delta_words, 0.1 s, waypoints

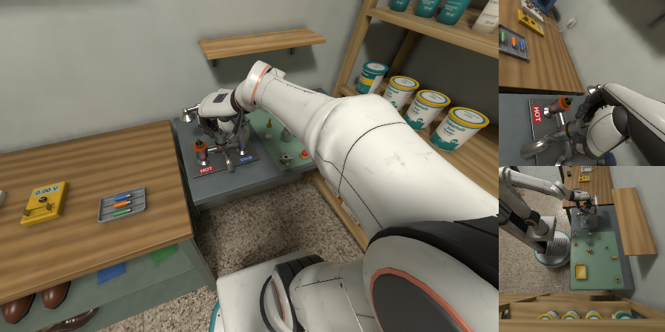R -96 441 529, 0 95 31, -87 -15 46, 38, tips 21 37 177, 34 96 178, 9 96 178, -14 57 94, -30 56 85. Base. Head -17 49. Camera 1416, 0 75 66, 100 0 0

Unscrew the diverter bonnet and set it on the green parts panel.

R right 2 away 13 tipaway 0 close 1t500500500i500499500m500499500r500500499l500500500 B500500500 E503501
